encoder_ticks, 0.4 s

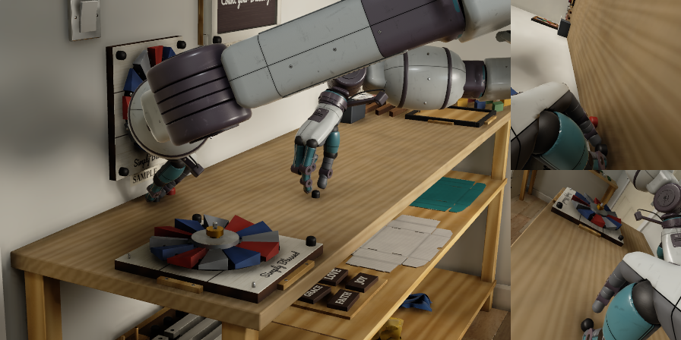R joints 63 42 -58 94 88 -65 -53, 652 -108 33, 0 3 -100, 2 100 3, 14, tips 21 34 153, 23 83 155, 9 54 93. L joints 79 41 -82 81 63 -24 -42, 864 156 21, 58 13 -80, -25 97 -3, 2, tips 21 -43 154, 24 -75 156, 9 -54 86. Torso joints 510. Base. Camera -402 1255 531, 65 -72 -27, -74 -67 2
2770,2521,1392,3117,3046,1304,1448,14,21,34,153,23,83,155,9,54,93,2949,2515,1113,2971,2769,1776,1574,2,21,-43,154,24,-75,156,9,-54,86,510,0,0,2048

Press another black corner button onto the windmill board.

2769,2522,1381,3112,3047,1316,1442,13,21,36,153,23,82,155,9,54,93,2950,2514,1113,2970,2770,1776,1574,0,22,-48,153,25,-70,154,9,-54,86,510,0,0,2048
